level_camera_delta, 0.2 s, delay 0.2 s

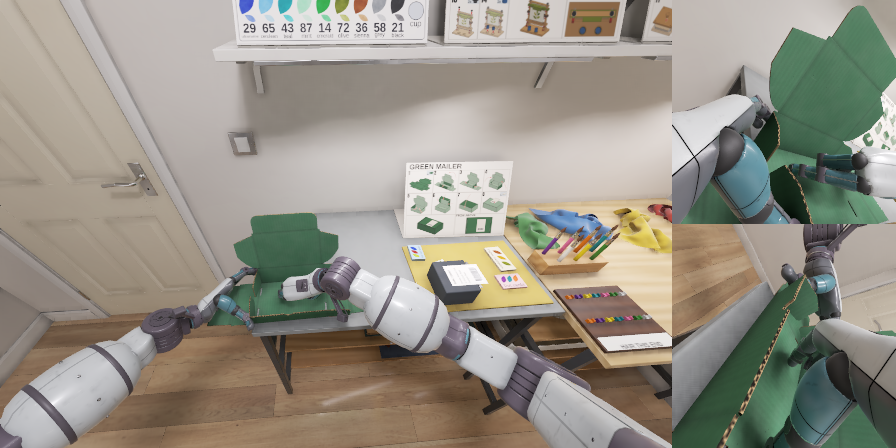R -118 706 450, -8 84 54, -99 -3 -11, 79, tips 19 -11 151, 22 124 154, 9 54 93. L -241 685 413, 93 35 7, 8 -1 -100, 119, tips 20 37 135, 29 -154 134, 6 -156 134. Base. Camera 1524, 0 67 74, 100 0 0

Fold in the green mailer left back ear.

R502515502499501496485t506502501i506488503m500500500 L496496507497499500500t502499501i501500502m500501502 B500500500
